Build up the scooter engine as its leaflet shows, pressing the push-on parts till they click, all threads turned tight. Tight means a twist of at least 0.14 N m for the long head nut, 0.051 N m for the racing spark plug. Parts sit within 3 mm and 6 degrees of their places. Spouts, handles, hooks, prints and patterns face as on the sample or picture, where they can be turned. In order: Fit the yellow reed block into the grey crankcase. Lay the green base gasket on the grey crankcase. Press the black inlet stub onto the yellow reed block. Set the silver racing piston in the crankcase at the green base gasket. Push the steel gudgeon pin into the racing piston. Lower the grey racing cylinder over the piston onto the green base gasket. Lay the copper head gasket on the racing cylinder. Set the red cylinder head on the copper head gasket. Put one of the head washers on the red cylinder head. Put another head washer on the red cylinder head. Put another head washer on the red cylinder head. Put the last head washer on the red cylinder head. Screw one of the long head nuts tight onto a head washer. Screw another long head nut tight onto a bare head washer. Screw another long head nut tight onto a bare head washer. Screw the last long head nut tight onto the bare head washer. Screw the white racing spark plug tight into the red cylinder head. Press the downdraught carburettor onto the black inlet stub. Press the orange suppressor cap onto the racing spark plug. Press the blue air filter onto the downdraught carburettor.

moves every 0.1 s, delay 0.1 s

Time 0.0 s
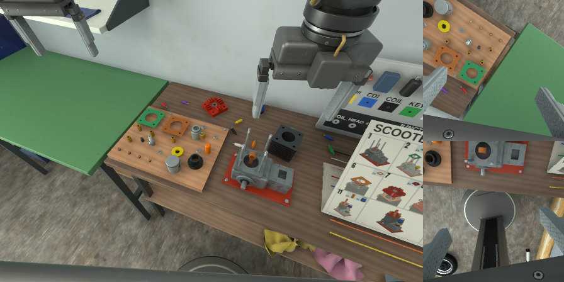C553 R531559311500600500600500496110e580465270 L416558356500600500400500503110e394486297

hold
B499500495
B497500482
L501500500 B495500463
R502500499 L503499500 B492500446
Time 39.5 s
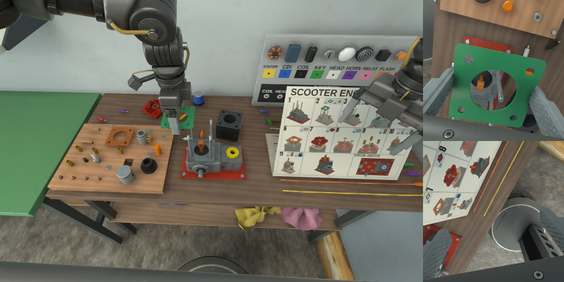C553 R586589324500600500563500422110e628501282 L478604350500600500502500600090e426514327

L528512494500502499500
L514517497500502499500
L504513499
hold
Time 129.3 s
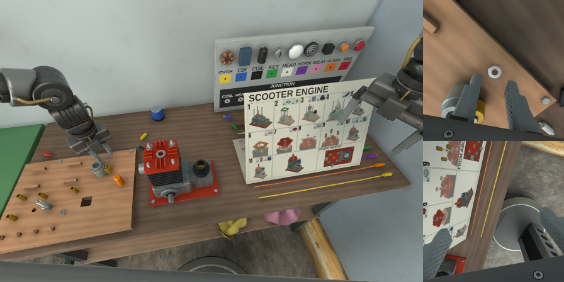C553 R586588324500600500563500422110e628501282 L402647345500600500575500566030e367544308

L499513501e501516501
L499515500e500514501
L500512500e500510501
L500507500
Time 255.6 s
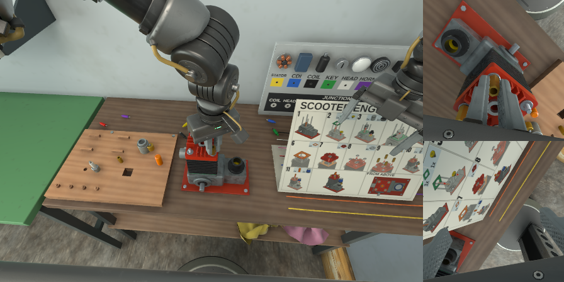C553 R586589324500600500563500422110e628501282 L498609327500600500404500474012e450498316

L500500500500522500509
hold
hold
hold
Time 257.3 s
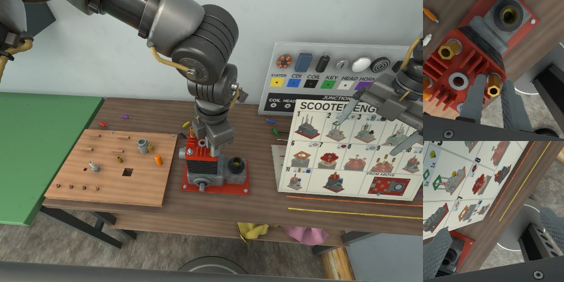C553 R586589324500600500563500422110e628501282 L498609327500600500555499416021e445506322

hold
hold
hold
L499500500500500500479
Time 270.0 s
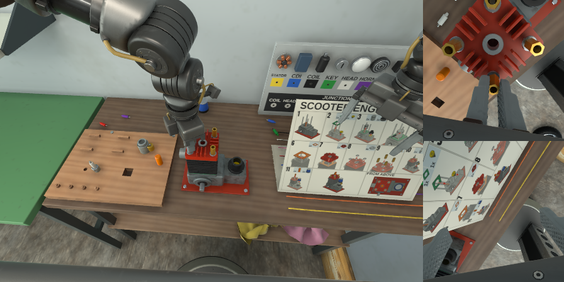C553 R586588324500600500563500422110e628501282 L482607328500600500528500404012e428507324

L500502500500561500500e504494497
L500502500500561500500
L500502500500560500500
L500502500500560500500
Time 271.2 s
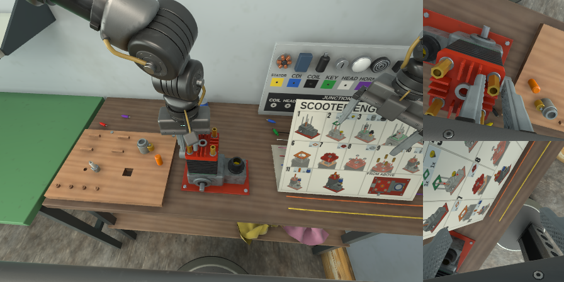C553 R586589324500600500563500422110e628501282 L482608328500600500400500496021e431502321

hold
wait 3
L500500500500477500500e500500500
L500500500500454500500
L500500500500442500500
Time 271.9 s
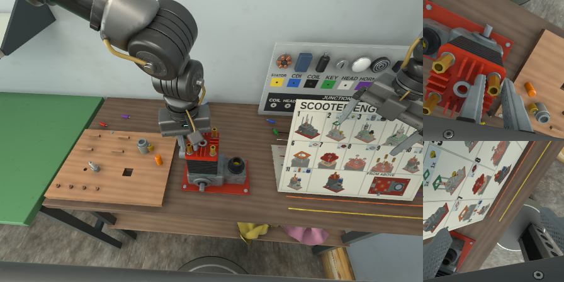C553 R586589324500600500563500422110e628501282 L482608328500600500406500466021e431503322

L500500500500441500500
L500500500500441500500e497505503
L499500500500441500500
L500500500500440500500
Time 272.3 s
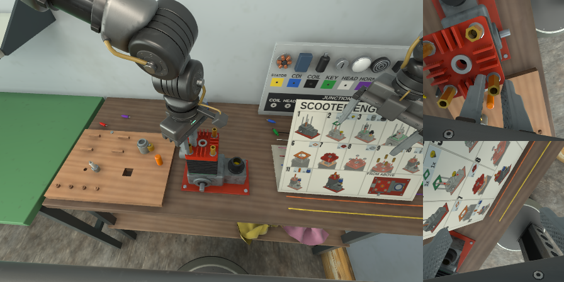C553 R586589324500600500563500422110e628501282 L482608328500600500461500408021e429506323

L500500500500440500500e497506503
L500500500500441500500
L500500500500441500500
L500500500500440500500e498505502
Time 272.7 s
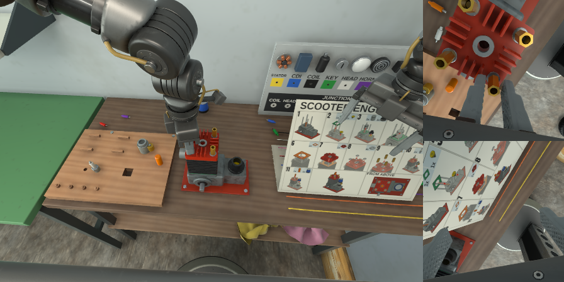C553 R586589324500600500563500422110e628501282 L482608328500600500542500409021e427508324

L500500500500440500500
L500499500500440500500
L500500499500441500500
L499500500500440500500e499505502
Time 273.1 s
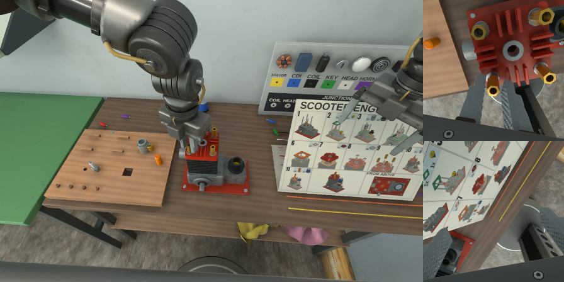C553 R586588324500600500563500422110e628501282 L482608328500600500595500470021e426511326

L499501500500440500500
L500500500500441500500
L500500499500441500500
L500500500500441500500e500504502
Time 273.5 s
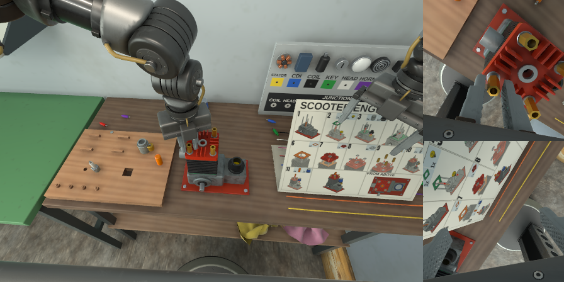C553 R586588324500600500563500422110e628501282 L482608328500600500586499551021e425513327

L500500500500440500500
L500500500500440500500
L500500500499440500500
L500500500499440500500e499506502
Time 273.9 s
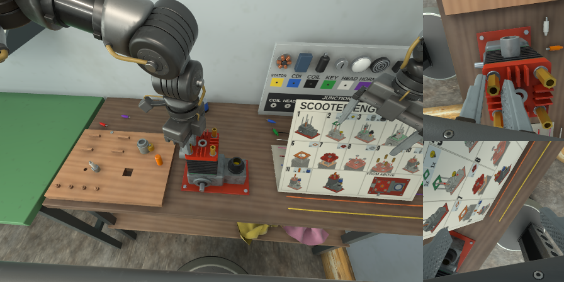C553 R586589324500600500563500422110e628501282 L482608328500600500520500598021e425516328

L500500500500442500500
L499500499500450500500
L500500499500460500500e499502501
L500500500500476500500
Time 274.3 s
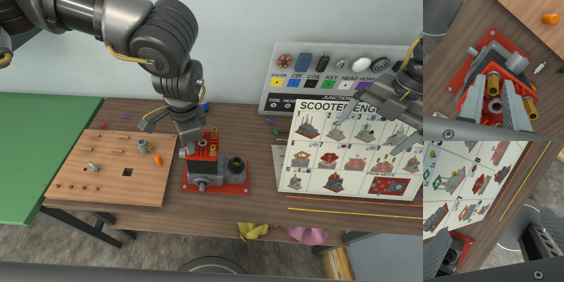C553 R586589324500600500563500422110e628501282 L482608328500600500452500587021e424518328

hold
hold
L500500500500501500479
hold
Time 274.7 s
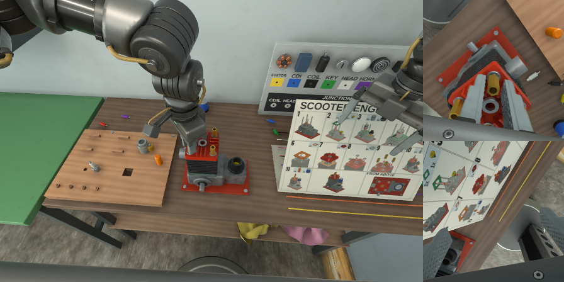C553 R586589324500600500563500422110e628501282 L482608328500600500445500583021e425517328

L500500499500500500500
hold
hold
hold
hold
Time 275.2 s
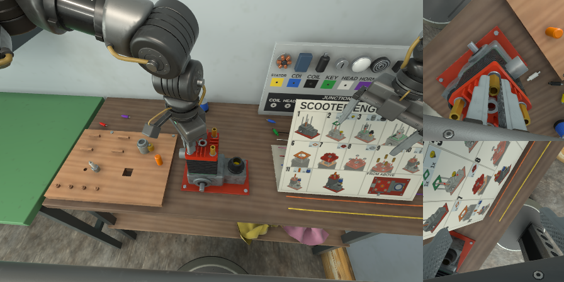C553 R586589324500600500563500422110e628501282 L482608328500600500445500583012e425517328

hold
L500499500500523500500
L500500500500546500500
L499500500500559500500e501493497
L499500500500559500500
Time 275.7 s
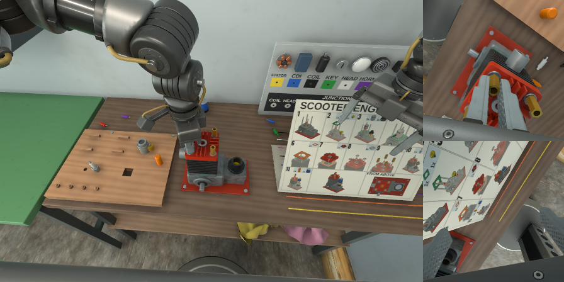C553 R586589324500600500563500422110e628501282 L482608328500600500492500600012e425516328

L499500500500560500500
L499500500500559500500
L499500500500559500500e503492497
L500500500500559500500
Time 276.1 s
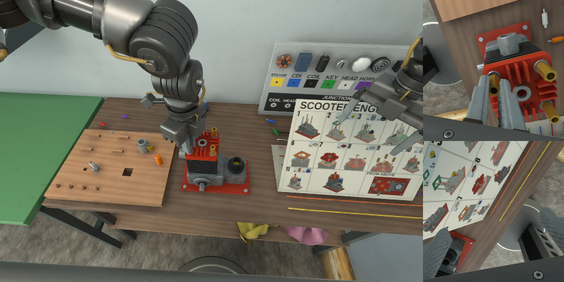C553 R586588324500600500563500422110e628501282 L482608328500600500569500573012e426514327

L500500500500559500500
L500500501500560500500
L500500501500559500500e503493497
L500500501500560500500
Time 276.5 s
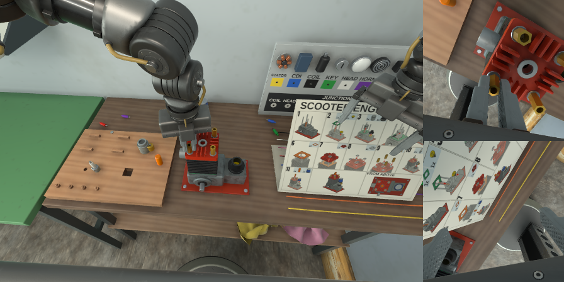C553 R586589324500600500563500422110e628501282 L482608328500600500600500498012e427512326

L500500501500559500500
L500500501500560500500
L500500501500560500500e503492496
L500500500500559500500
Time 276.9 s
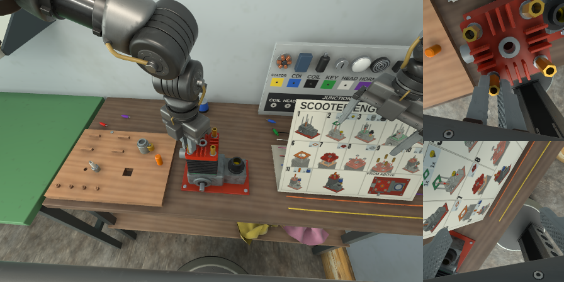C553 R586588324500600500563500422110e628501282 L482608328500600500565500424012e428509325

L500500500500559500500
L500500500500560500500
L500500500500560500500e504492496
L501500500500559500500
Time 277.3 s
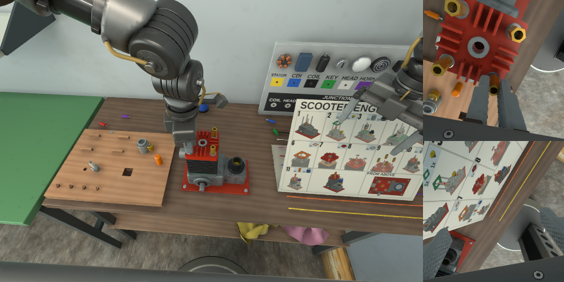C553 R586588324500600500563500422110e628501282 L482608328500600500488500401012e429506323

L501500500500559500500
L501500500500559500500
L500500500500560500500e504492496
L500500500500558500500
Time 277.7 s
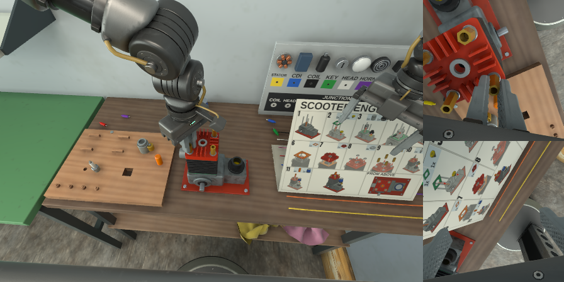C553 R586588324500600500563500422110e628501282 L482608328500600500418500442012e430504322

L500500500500549500500
L500500500500538500510
L500500500500521500509
L500500500500508500500
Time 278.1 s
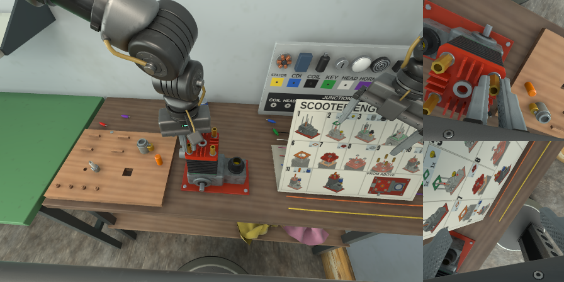C553 R586588324500600500563500422110e628501282 L482608328500600500400500493022e431503321

hold
hold
hold
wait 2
L500500499500477500500
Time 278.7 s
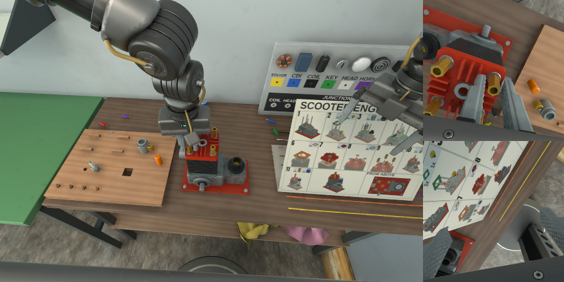C553 R586588324500600500563500422110e628501282 L482608328500600500400500494021e431503321

L500500499500454500500e498503502
L500500500500442500500
L500500500500441500500
L500500500500441500500
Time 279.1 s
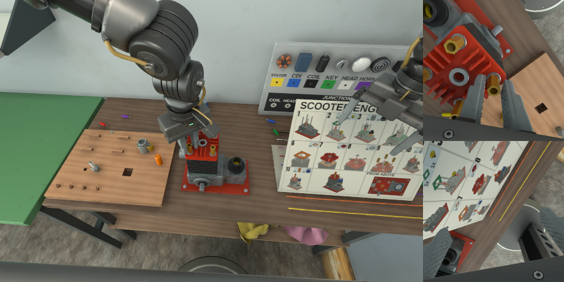C553 R586588324500600500563500422110e628501282 L482608328500600500429500429021e430505323

L499500500500441500500e497504502
L500499500500440500500
L500499500500441500500
L500500500500441500500
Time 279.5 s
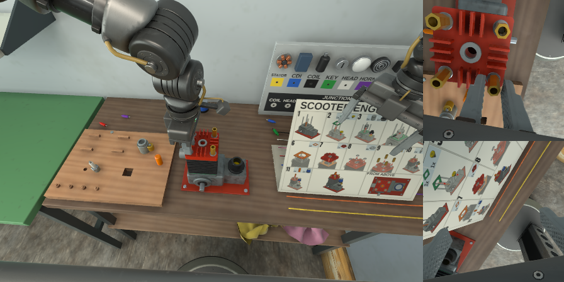C553 R586588324500600500563500422110e628501282 L482608328500600500504500400021e428507324

L500500500501440500500e497505503
L499500500500441500500
L500500499500440500500
L500500500500440500500e498505502
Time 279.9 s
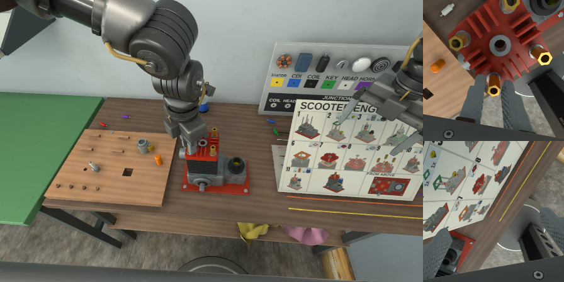C553 R586589324500600500563500422110e628501282 L482608328500600500577500436021e427510325

L500500500500440500500
L500500500500441500500
L500500499500441500500
L500500500500440500500e499504502
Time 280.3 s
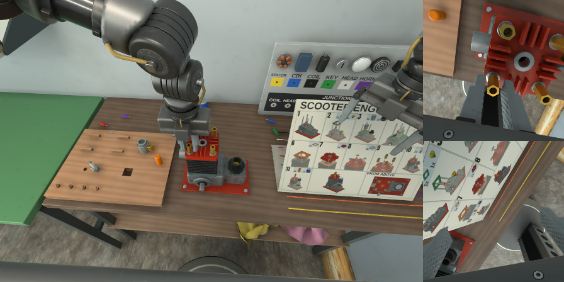C553 R586588324500600500563500422110e628501282 L482608328500600500599500514021e426512326

L500500500500440500500
L500500500500440500500
L500500500500440500500
L500500500500440500500e499504502
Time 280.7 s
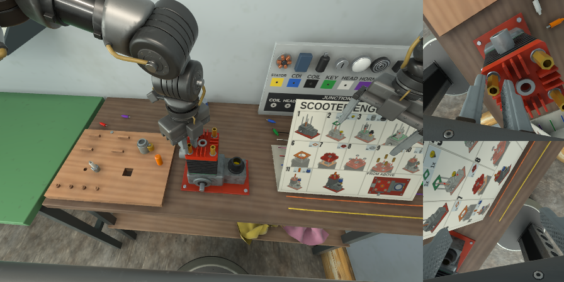C553 R586589324500600500563500422110e628501282 L482608328500600500556500583021e425515327

L499500500500441500500
L500500499500441500500
L500500499500442500500
L500500500500449500500e499503501
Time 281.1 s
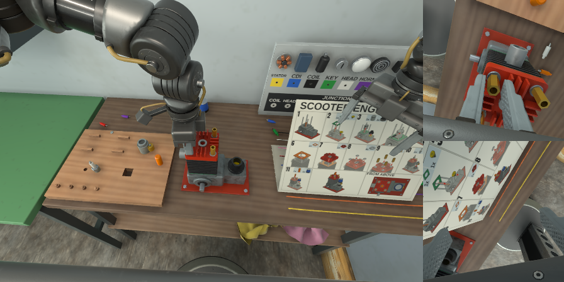C553 R586589324500600500563500422110e628501282 L482608328500600501477499597021e425517328

L500500500500460500500
L500500500500477500500
hold
hold
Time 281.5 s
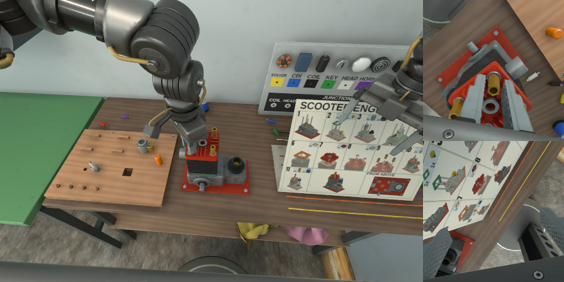C553 R586588324500600500563500422110e628501282 L482608328500600501442499582021e425518328

L499500500499500500479
hold
L500500500500500500500
hold
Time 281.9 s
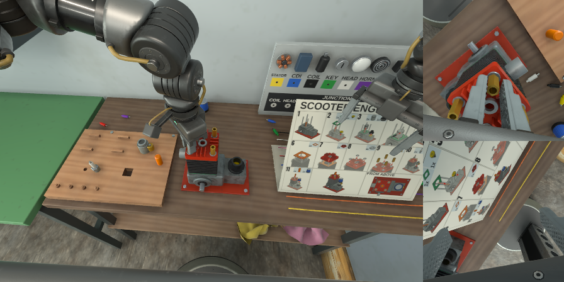C553 R586588324500600500563500422110e628501282 L482608328500600500442500582012e425518328

hold
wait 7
L500500501500523500500
L500500501500546500500
L500500501500559500500e501494498
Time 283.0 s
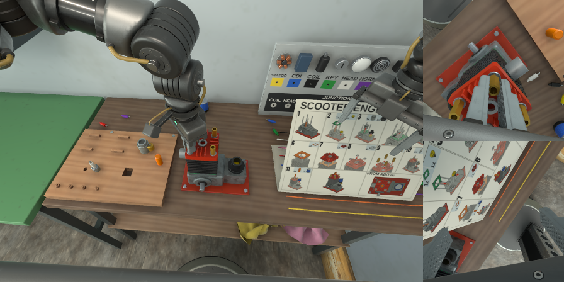C553 R586588324500600500563500422110e628501282 L482608328500600500460500591012e425517328

L500500501500560500500
L500500501500560500500e502491497
L500500501500559500500
L500500501500560500500
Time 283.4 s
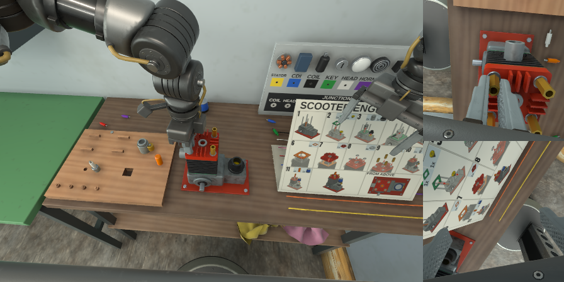C553 R586589324500600500563500422110e628501282 L482608328500600500540500591012e426515327

L500500501500560500500e502493497
L500500501500560500500
L500500501500560500500
L500500501500559500500
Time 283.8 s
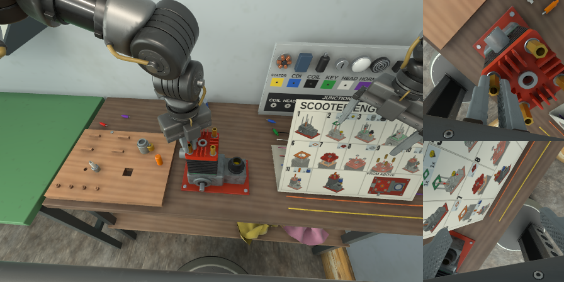C553 R586589324500600500563500422110e628501282 L482608328500600500595500531012e426512327

L500500501500559500500e502493497
L500500501500560500500
L500500501500560500500
L501500501500560500500e504491496
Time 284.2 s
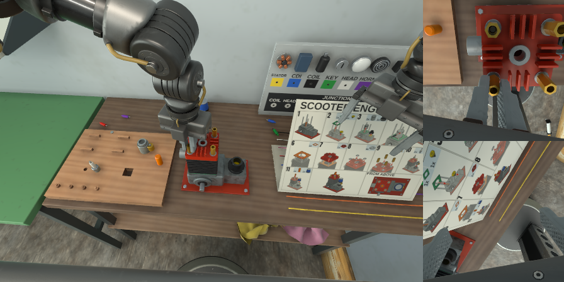C553 R586588324500600500563500422110e628501282 L482608328500600500587500450012e427510326

L501500501500559500500
L501500501500559500500
L501500501500559500500
L501500501500560500500e504492496
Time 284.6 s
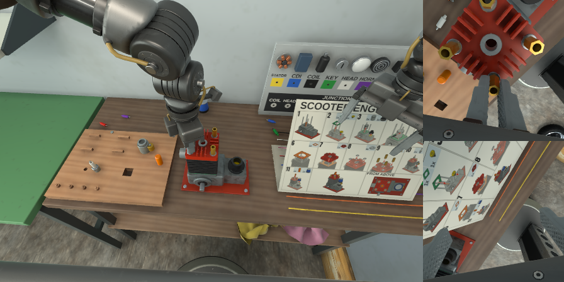C553 R586588324500600500563500422110e628501282 L482608328500600500522500402012e429508324

L501500501500560500500
L501500501500559500500
L501500501500560500500
L501500501500560500500e504493496
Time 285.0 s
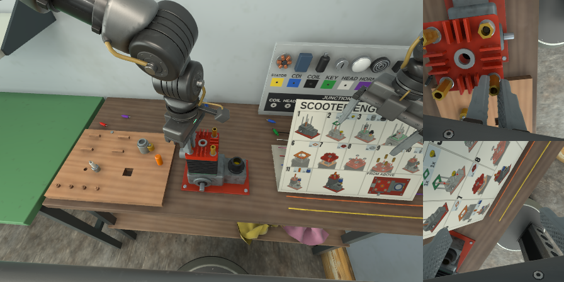C553 R586588324500600500563500422110e628501282 L482608328500600500443500418012e430505323

L501500501500558500500
L501500501500549500500
L500500501500537500510
L500500501500521500509
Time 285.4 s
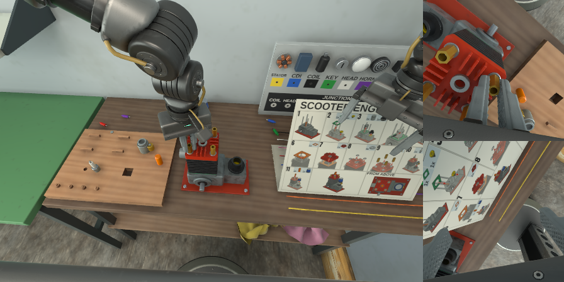C553 R586588324500600500563500422110e628501282 L482608328500600500402500478012e431503322

L500500501500508500500
L500500500500501500500
hold
hold
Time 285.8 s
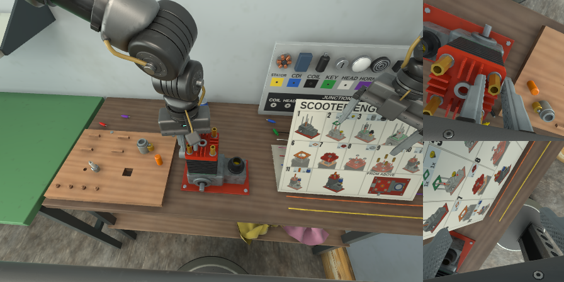C553 R586588324500600500563500422110e628501282 L482608328500600500400500491021e431503321

hold
L500500500500477500500
L500500500500454500500e499503502
L500500500500442500500
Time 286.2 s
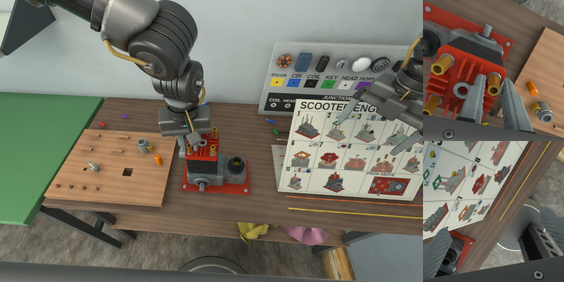C553 R586588324500600500563500422110e628501282 L482608328500600500404500472021e430504322

L500500500500440500500
L500500500500440500500
L500500500500441500500e498504502
L500500500500441500500
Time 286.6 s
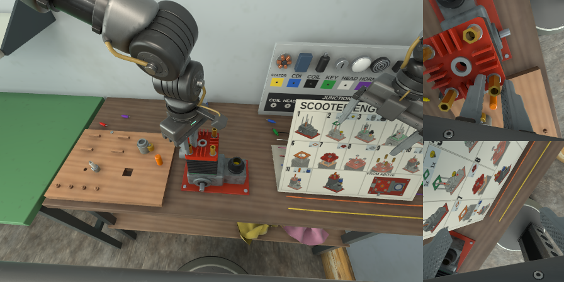C553 R586589324500600500563500422110e628501282 L482609328500600500457500410021e429506323

L500500500500441500500
L500500500500440500500
L500500500500440500500e497505503
L499500500500440500500
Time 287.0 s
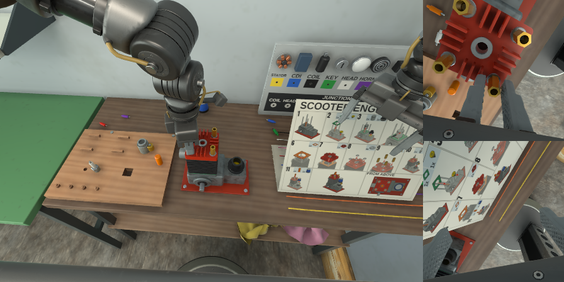C553 R586589324500600500563500422110e628501282 L482609328500600500538500407021e428509325

L500500500500441500500
L500500499500441500500
L500500499500440500500e498504502
L500500500500441500500
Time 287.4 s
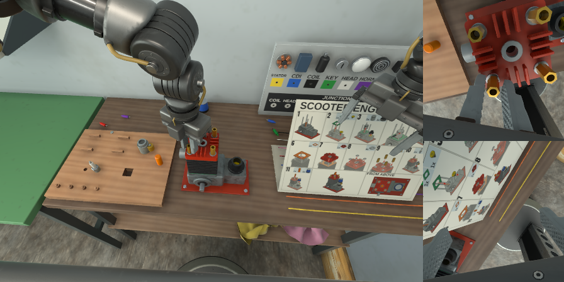C553 R586589324500600500563500422110e628501282 L482609328500600500594500466021e427511326

L500500500500441500500
L500500500500441500500
L499500500500440500500e499504501
L500500500500441500500
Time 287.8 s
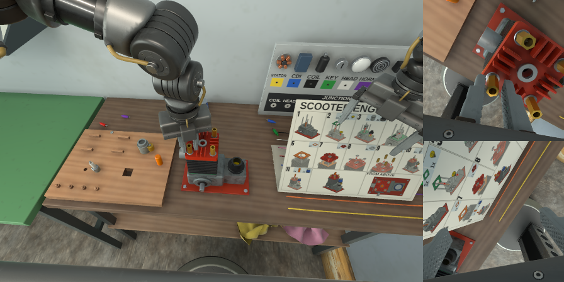C553 R586589324500600500563500422110e628501282 L482609328500600500589500546021e426514327

L500499500500441500500
L500500500500440500500
L500500500500441500500e499505502
L500500499499440500500
